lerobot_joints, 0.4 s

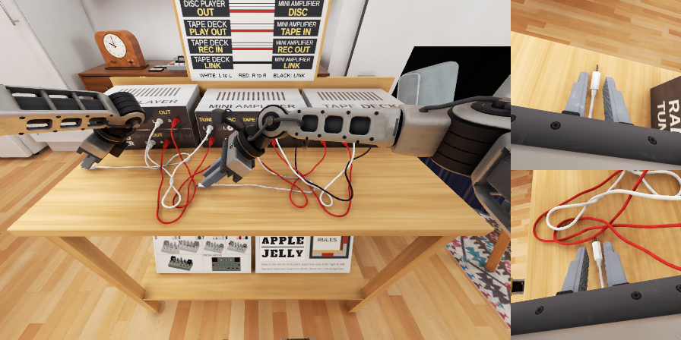R joints 89 20 -97 87 -62 41 -39, 456 107 31, -4 74 -67, 100 4 0, 21. L joints 105 39 -124 76 -112 97 125, 529 434 30, -1 74 -67, 100 0 -1, 21. Torso joints 221. Base. Head -1 41. Camera 124 -1 343, 75 -1 -66, -2 -100 0
{"right_j1.pos": 89.5, "right_j2.pos": 19.7, "right_j3.pos": -97.4, "right_j4.pos": 87.4, "right_j5.pos": -61.7, "right_j6.pos": 41.0, "right_j7.pos": -39.4, "right_grip.pos": 19, "left_j1.pos": 104.7, "left_j2.pos": 39.3, "left_j3.pos": -124.2, "left_j4.pos": 75.9, "left_j5.pos": -112.2, "left_j6.pos": 96.9, "left_j7.pos": 125.1, "left_grip.pos": 19, "t1.pos": 221.3, "forward.pos": 0.0, "left.pos": 0.0, "turn_left.pos": 0.0, "pan.pos": -1.0, "tilt.pos": 41.0}

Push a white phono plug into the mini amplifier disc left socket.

{"right_j1.pos": 87.1, "right_j2.pos": 18.1, "right_j3.pos": -98.1, "right_j4.pos": 86.0, "right_j5.pos": -63.2, "right_j6.pos": 39.3, "right_j7.pos": -39.9, "right_grip.pos": 19, "left_j1.pos": 102.8, "left_j2.pos": 38.7, "left_j3.pos": -125.9, "left_j4.pos": 73.9, "left_j5.pos": -112.0, "left_j6.pos": 94.4, "left_j7.pos": 126.0, "left_grip.pos": 19, "t1.pos": 224.0, "forward.pos": 0.1, "left.pos": 0.0, "turn_left.pos": 0.0, "pan.pos": -0.8, "tilt.pos": 40.9}
